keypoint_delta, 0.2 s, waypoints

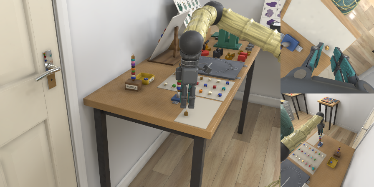R 177 503 979, 0 100 0, -7 0 -100, 34. Base. Camera 569, 0 43 90, 100 1 0

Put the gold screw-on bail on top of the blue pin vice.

R500513500
